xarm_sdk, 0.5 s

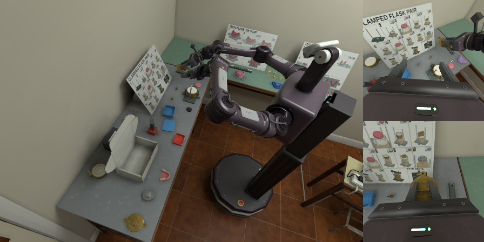R 798 -55 179, 68 34 -64, 45 -89 0, 29. L 616 123 307, 74 -18 -64, -23 -97 1, 86. Base. Camera 100 920 1039, 34 -52 -78, -77 -63 8
right.set_servo_cartesian([797.9, -55.3, 179.2, 179.9, -49.9, 26.8])
right.set_gripper_position(228)
left.set_servo_cartesian([615.8, 122.7, 307.3, 179.3, -49.9, -12.6])
left.set_gripper_position(662)
base.move(0.0, 0.0, 0.0)

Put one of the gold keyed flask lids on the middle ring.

right.set_servo_cartesian([700.2, -10.9, 159.4, 179.6, -49.9, 23.5])
right.set_gripper_position(1)
left.set_servo_cartesian([615.0, 122.1, 307.8, 179.4, -50.0, -12.7])
base.move(-0.1, 0.1, 0.0)
